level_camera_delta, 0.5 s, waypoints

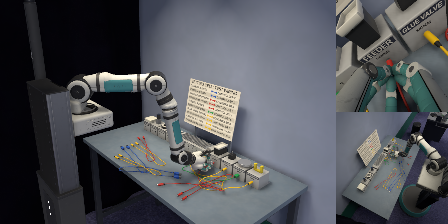R 231 886 1579, 70 46 55, -37 89 -28, 6, tips 0 -9 146, 11 -3 146, 8 9 146, -8 9 146, -11 -3 146. Base. Camera 1748, 0 34 94, 100 0 0

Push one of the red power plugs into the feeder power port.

R512496510502500498494t500507496i487504492m492490492r509489492l512503492 B500500500
